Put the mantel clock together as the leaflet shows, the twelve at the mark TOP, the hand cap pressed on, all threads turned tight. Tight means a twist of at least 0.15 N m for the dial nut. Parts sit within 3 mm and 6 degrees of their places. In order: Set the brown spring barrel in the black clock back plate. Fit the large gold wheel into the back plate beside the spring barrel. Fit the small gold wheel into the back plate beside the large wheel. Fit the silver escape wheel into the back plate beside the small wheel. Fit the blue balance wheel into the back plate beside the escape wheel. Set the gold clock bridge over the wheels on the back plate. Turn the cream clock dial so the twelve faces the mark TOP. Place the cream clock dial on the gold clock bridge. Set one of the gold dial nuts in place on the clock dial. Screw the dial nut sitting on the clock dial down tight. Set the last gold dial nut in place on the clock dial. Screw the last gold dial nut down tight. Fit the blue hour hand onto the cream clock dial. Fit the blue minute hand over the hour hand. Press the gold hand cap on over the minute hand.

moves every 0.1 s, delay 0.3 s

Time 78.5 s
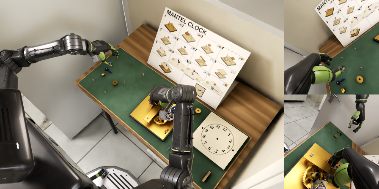C560 R498729365499600500424499565025t516528624i523567625m506567625r490543556l478541551e509707283 L439716421501600500432501427045t569434603i526374613m506373622r485431617l476452591e347681395

Lt498508507i493523519m499516512r501506504l500499499
Lt493521513i490556530m499570519r502544516l502517510
Lt482534511i493579521m501599486r505586496l511559508
Lt470541501i498567506m503580458r507583459l516574478
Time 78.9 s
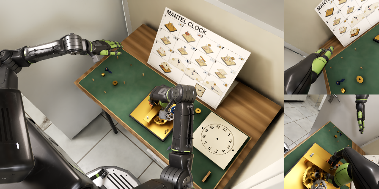C560 R498729365499600500424499565025t516528624i523567625m506567625r490543556l478541551e509707283 L440716421501600501432501427030t561400576i526360601m504350605r483362605l460383591e347681395

Lt472534493i500538497m502534458r506546447l512552460
Lt481522493i501513497l508517466
Lt491510497i500505498m500502493l503502488
Lm500500495l502500495
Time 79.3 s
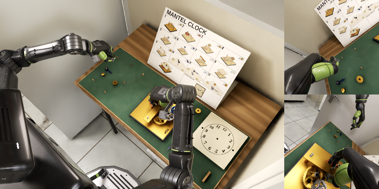C560 R498729365499600500424499565025t516528624i523567625m506567625r490543556l478541551e509707283 L439716421501600501432501427000t536439587i517444627m506454589r490457587l472456585e347681395

Rt500504499i500498500m500498499 L503499496t499501498i500501500r500500499l501500496
Rt499500500i500499500m500499500 L509499492t499500498i500499501
R500495498t500498500i500502500m500502500 L520499485499500499500t499500498l500500499
R500487498t500496500i500504500m500505500 L532500477497500497500t498500498i500499500
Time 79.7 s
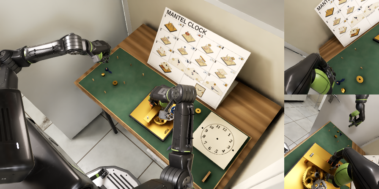C560 R498729365499600500424499565025t516528624i523567625m506567625r490543556l478541551e509707283 L440716421501600501432501427000t523456583i517453624m506457575r490460567l478461561e347681395

R501476498t500489500i500511500m500511500r500499502l500499502 L539500472497500497500
R503468497500501500500t500479500i500521500m500520500r501497503l500499504 L542500470497500497500i500501500
R511472492501508500500i500516500r500498506l500499503 L543500469497500496500e542513502
R525485484501519499500i500509500r500499504l501498503 L543501469497500496500i500501500e542510500
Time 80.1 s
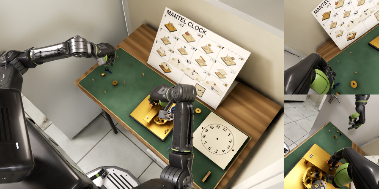C560 R498726365499600500424499565032t515524624i524571625m506571625r490543556l478541551e510706284 L450717414503600498432501427000t521456580i517452624m506456575r490460566l478461560e358686397

R535498477501527499500m500503500l501498503 L543500468497500496500e543510498
R539505475500530498500i500501500r500500502l501499503 L543500468497500496500
R539510475500531498500r500500502 L543501469497500496500
R539511476500530498500r500500502l500500502 L542501470497499496500
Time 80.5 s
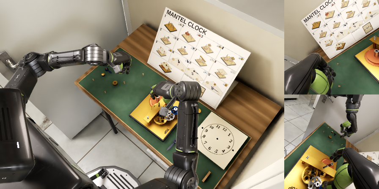C560 R505717361501600501437500578069t515505624i524589625m506589625r490540562l478539556e515705277 L468718401508599493432500427000t521456580i517452624m506456575r490460566l478461560e376691397

R539513477500530498500r500500502 L542501470497500496500
R539512477500530498500r500500502 L542501470497500496500
R539512476500530497500l500501501 L542501470497500496500e540502484
R538512476499530497500r500500501 L542502470497500496500e538500483
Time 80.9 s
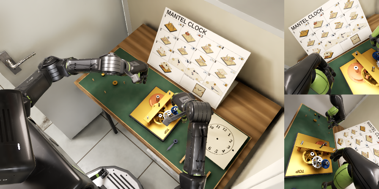C560 R523722350503600500478501598070t515504624i524589625m506589625r490540564l479538559e516710262 L487718388514598488432500426000t521456580i517452624m506456575r490460566l478461560e395695393

R538512477499531498500 L541505471497500496500
R539512477500531498500 L540511471497500496500
R539512477500530497500 L539516472497500496500
R538512477499530497500 L538519472497500496500
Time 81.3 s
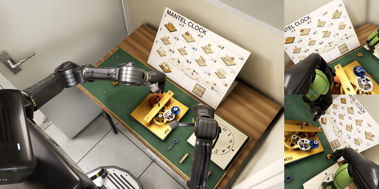C560 R540727340506600497523501597070t515504624i524589625m506589625r490540566l478539560e515712252 L506720375519597483432500427000t521456580i517452624m506456575r490460566l478461560e411696385

R532510481499526498500 L533518476498500496500
R523507486499519498500 L524514482498500497500
R513503492499512498500 L514509489e512500488
L505504496e505498496
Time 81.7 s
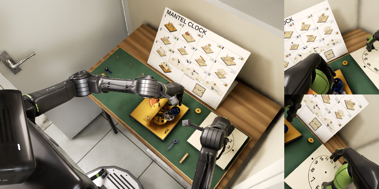C560 R557733330507600494563500577070t515504624i524589625m506589625r490540566l478539560e514713248 L524727362523595478432500427000t521456580i517452624m506456575r490460566l478461560e424699373

hold
L498499501500499499500
hold
hold
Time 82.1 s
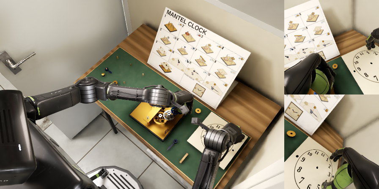C560 R562735327507599492574500567070t515504624i524589625m506589625r490540566l478539560e514714249 L530731358525594477432500427000t521456580i517452624m506456575r490460566l478461560e427699371

hold
hold
L497498501
R498498501
hold
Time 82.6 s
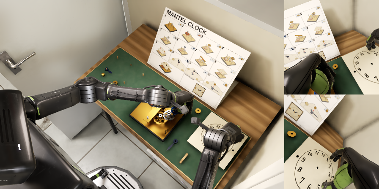C560 R562735327507599492574500567070t515504624i524589625m506589625r490540566l478539560e514714249 L530731358525594477432500426000t521456580i517452624m506456575r490460566l478461560e426699370

hold
L499499500
Re497504503
Re489511511
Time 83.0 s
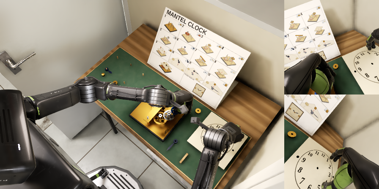C560 R562735327507599492574500567070t515504624i524589625m506589625r490540566l478539560e514714249 L529730359525594477432500426000t521456580i517452624m506456575r490460566l478461560e426699371

Re482517519
Re478518523
R498499500500500500500e477517526
Re476514527
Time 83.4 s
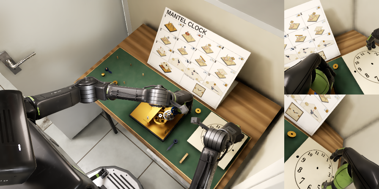C560 R562734327507599492574500567070t515504624i524589625m506589625r490540566l478539560e510718253 L530730359525594477432500426000t521456580i517452624m506456575r490460566l478461560e426699371

Re476511528
R499499499e476508530
Re483505523
R498499500
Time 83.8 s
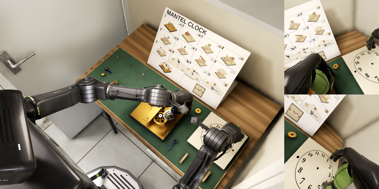C560 R562734328507599493574500567070t515504624i524589625m506589625r490540566l478539560e499724265 L530730359525594477432500426000t521456580i517452624m506456575r490460566l478461560e426699371

hold
hold
hold
hold
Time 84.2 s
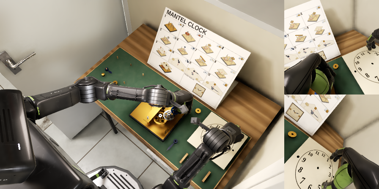C560 R562735327507599492574500567070t515504624i524589625m506589625r490540566l478539560e495726270 L529731359525594477432500426000t521456580i517452624m506456575r490460566l478461560e426699371

Rt508504501i500505499m500502500
Rt535523498i501516497m500514501r500497508l501499502
Rt553548484i502538485m499533498r498515541l499501518
Rt545568466i502542478m498553483r493563552l491528542
Rt509574455m498541481r493597525l481573530
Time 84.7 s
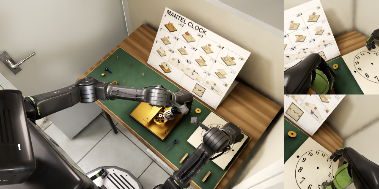C560 R562735327507599492574500567070t521507625i524593625m506591625r490540566l478539560e495726270 L530730359525594477432500426000t521456580i517452624m506456575r490460566l478461560e426699371

Rt487554464m499526482r495581493l483577505
Rt487524483i501508492m500511490l488548485
Rt492506498i499500501m500502497r500510492
Rt496491508i492474520m499471518r501488508l499499500
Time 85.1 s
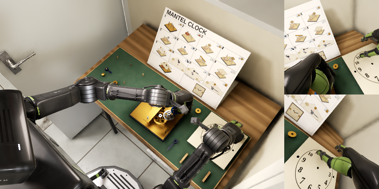C560 R562735327507599492574500567039t573587584i526637604m505645610r483618617l465590605e495726270 L530731359525594477432500426000t521456580i517452624m506456575r490460566l478461560e426699371

Rt490477513i490439529m499419515r503446516l503474513
Rt478464510i494420519m501401477r506411489l513434504
Rt465459498i499440504m503432453r506425455l517429476
Rt466458496i500472497m502475462r506462453l512454458
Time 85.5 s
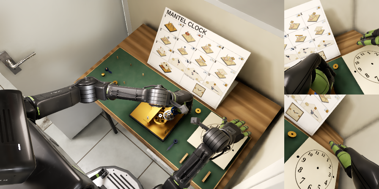C560 R562735327507599492574500567018t560595582i521624615m504632618r483628611l459615592e495726270 L530731359525594477432500426000t521456580i517452624m506456575r490460566l478461560e426699371

Rt467457494i499491498l507487468
Rt471458491i499495499m500498494r500499493l503499487
R499499500t473458490i499495499m500500496r500500494l501500496
R503499502500502498500t474458489i498494498m500500498 L498500494501502500500
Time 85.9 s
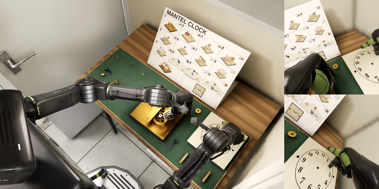C560 R562735327507599492574500567000t552587590i516558627m506544579r490541574l477539567e495726270 L530731359525594477432500426000t521456580i517452624m506456575r490460566l478461560e426699371

R509500506500504496500t475459490i498494498m500500499e508495497 L498501486503504499500
R516501511500507493500t487455483e510493499 L498503474507507498500e503499498
R523502513500510491500t490470496i498497499e510492504 L498505463510509498500e506492500
R526502515500511489500t496490499i497501500e512490506 L498506456511511498500e511485500
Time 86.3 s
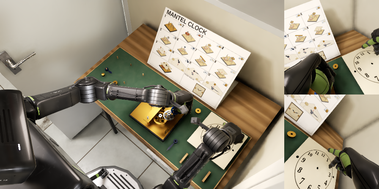C560 R563735328509599492575498566000t537589591i516554626m506544575r490540567l478538560e496725270 L529731357525594478431501428000t521456580i517452624m506456575r490460566l478461560e426700370

R526502516500511489500i498499499e511489509 L498506455511512497500e514483498
R526502516500511489500t500498499 L497507456511512497500e513490492
R525503517500511489500t499498499e507488517 L496507457511511498500
R519505513500508490500i497502500e509489510 L497508465509509499500
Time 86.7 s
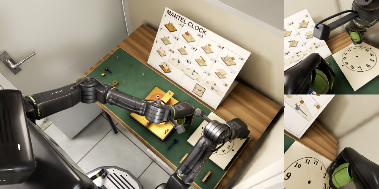C560 R574736334521597489583488555000t527546581i517550625m506544575r490540566l478539560e501721272 L529733341526596488422513439000t521456580i517452624m506456575r490460566l478461560e430695370

R511509507500505494500e506493504 L498511478506506499500e504510486
R504511502500503497500e502498501 L499513489e499512490
R499511501 L499513497500501500500e498510494
R498507491 L498508509e495504503
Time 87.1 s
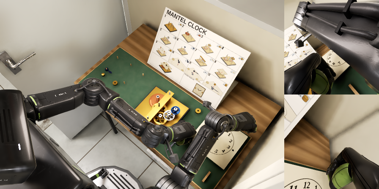C560 R585739339532594485587477543000t526544580i517547624m506544574r490540566l478539560e504717276 L529737326527596498415524454000t521456580i517452624m506456575r490460566l478461560e434696364

R497502478 L497502521e492499512
R497499471t500500499 L496499527
R496499471 L496499527
R494499473i498502500 L498498525i499498501
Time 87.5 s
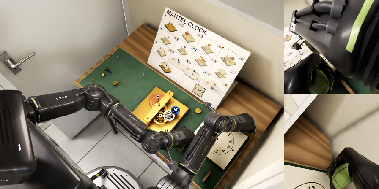C560 R585743337533593485588476542000t526544580i517547624m506544574r490540566l478539560e503719273 L528742327527596499414524455000t521456580i517453624m506456575r490460566l478461560e432698365

R492499474t499500500 L501498525i499497501
R490499474 L504499525
R488499475i498503501 L506499523
R485499476 L508499523e501492504
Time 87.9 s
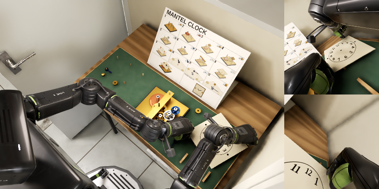C560 R584743325533593485588476542000t526544580i517548624m506544574r490540566l478539560e501724262 L528742338527596499414524456000t521456580i517454624m506456575r490460566l478461560e428697370

R484499478t498500500i499502500 L511499522i500498501e504491502
R483498479t497500500i499499500 L514499520e508489499
R482499481 L516499518e511489496
R480498484t498500500i500498500 L518497516i500499500e512490492
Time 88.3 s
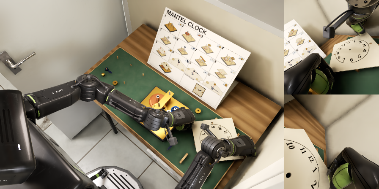C560 R578743315533593485588476542000t525544580i517551625m506544574r490540566l478539560e497727252 L532742348527596499414524455000t521456580i517452625m506456575r490460566l478461560e428694372

R478499485 L520498514e514493487
R476499487i501497499 L521498513i499498501e516493484
R475499489i501497499 L522499510i499497501e519493479
R481499493500500500500 L517498507i499497501
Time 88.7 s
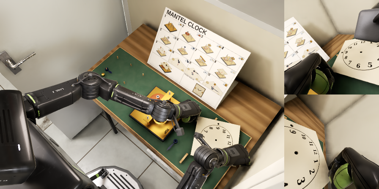C560 R571743307533593485588476542000t522544580i517551625m506544574r490540566l478539560e492730244 L539742356527596499414524455000t521456580i518454624m506456575r490460566l478461560e433690369

R489499497 L508498503
R497494498 L499493502
R503487498i499501500 L492487503
R505485504500498502500 L487485503498497500500
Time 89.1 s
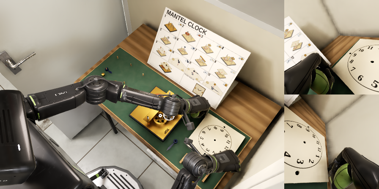C560 R563743303533593485588475542000t522544580i518546624m506544574r490540566l478539560e487732240 L548742360527596499414524455000t521456580i517451625m506456575r490460566l478461560e439688363

R501489513500495505500 L484489500495494501500i500501500
R498492522500491508500 L480490497491491502500
R496492530500488511500 L476489496488489502500
R496491534501487512500 L473488496487487503500
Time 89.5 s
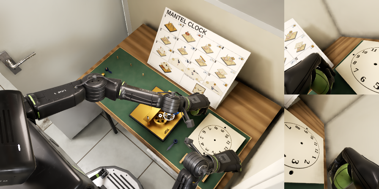C560 R564739304531594486587477543000t522543581i518545623m506544574r490540566l478539560e491730242 L545738360527596497415523453000t521456580i517451625m506456575r490460566l478461560e435687368

R495491535501486513500 L472488496487487503500
R496491530501488511500 L475489496488488503500e489499512
R497492524500491509500 L480491497490491502500
R497495514500495505500 L487494498494494502500
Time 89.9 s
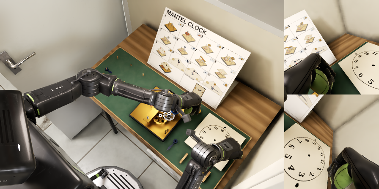C560 R562737317518598490581491558000t521543581i518545623m506544574r490540566l478539560e499726253 L535733358526596485424511436000t521456580i517452625m506456575r490460566l478461560e429688375

R498497505501498502500
R498499500 L497498499
hold
hold
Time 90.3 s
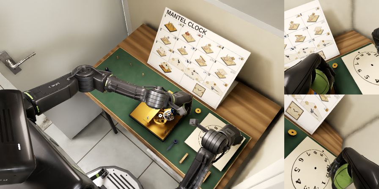C560 R561734326508599492574500567000t521543581i518545623m506544574r490540566l478539560e503723259 L528731357525594477432500426000t521456580i517452625m506456575r490460566l478461560e426688378

Rt499501503i499507502m500500501
Rt498497521i498523505m499502515
Rt496477540i500542504m499515536 L499499500
Rt495454538i504548501m500547546
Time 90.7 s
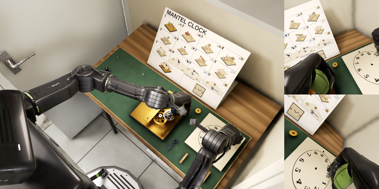C560 R561734326507599493574500567000t521543581i518545624m506544575r490540566l478539560e503723259 L528730357525594477432500427000t521456580i517452625m506456575r490460566l478461560e426688378

Rt496452520i506539497m501558532l501500500
Rt498468503i505522496m501540512
Rt499485498i503511497m501521501
hold
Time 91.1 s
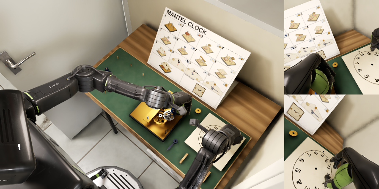C560 R561734326507599493574500567073t516503625i520595627m505585625r490540566l478539560e503723259 L528731357525594477432500427000t521456580i517452625m506456575r490460566l478461560e426688378

hold
hold
Lt500499504i499495502
Lt499503522i498479504
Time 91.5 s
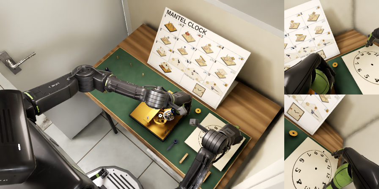C560 R561734326507599493574500567096t515488623i523606624m506606626r490540566l479539560e503723259 L528731357525594477432500427000t521456580i517452625m506456575r490460566l478461560e426688378

Lt497524541i498460503
Lt495548537i499452498l501500500
Lt496550518i500463495
Lt498531502
Lt499513498
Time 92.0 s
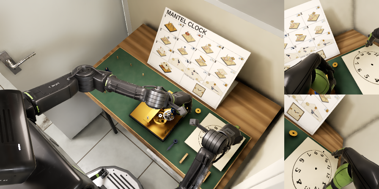C560 R561734326507599493574500567096t515488623i523606624m506606626r490540566l479539560e503723259 L528731357525594477432500427014t519468614i515422629m506456575r490460566l478461560e426688378

Lt499505499
hold
hold
hold
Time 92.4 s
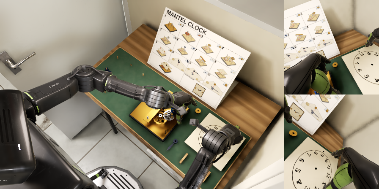C560 R561734326507599493574500567096t515488623i523606624m506606626r490540566l479539560e503723259 L528731357525594477432500427070t515511623i515397625m506456575r490460566l479461560e426688378

hold
R502500496t500510501i501489501m500489499 L501501498t501485502i500511501
R506502492t500511501i501488501m500488499 L503504495i500512501
R508503490t500514501i500488500m500489500 L504505493t500488501i500511500
R509503489501500500500t500504500i499500500m500499500 L504505493t500497500i500501500m500500499
R509503489501501499500t500508500i500497500m500496500r500500498l500501498 L504505494t500499499i500501499
R509503489t500502500i500498500m500499500r499500500l500501500 L503506495t500499500i500503500
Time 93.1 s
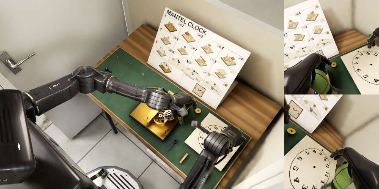C560 R563736323507599493574500567079t515500624i524593625m506594625r490540566l479539560e503723257 L530732355525594477432500427049t516497625i515410626m506456575r490460566l479461560e428689376

R509503489t500506500i500495500m500497500r500500499l500500499 L503505494500501499500t500494500i500508500m500500498r500500498l500499498e505499495
R509503488501500500500t500501500i500499500r500500501l500500501 L504505494t499500500i500499500m500500501r499500500l501500500e506497495
R509503488t500505500i500498500m500496500r500500499l500500499 L505505494i500497500r500500501e508495494
R509503489t500497500i501500500m500498500r500500501l500500501 L504505493r500500501l500500501e508496494
